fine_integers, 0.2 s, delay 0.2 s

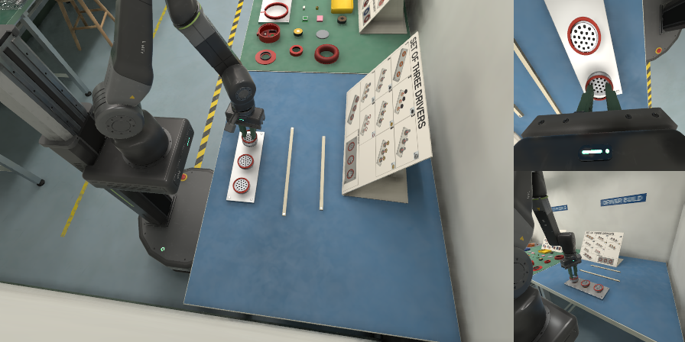R 378 96 57, 0 0 -100, -98 20 0, 21. Base. Camera 551 -449 840, -14 46 -88, 99 13 -9
37794,9584,5722,19905,-24287,57,2148,0,0,0

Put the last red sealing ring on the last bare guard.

37755,9547,5273,19906,-24279,15,2427,17,-7,4
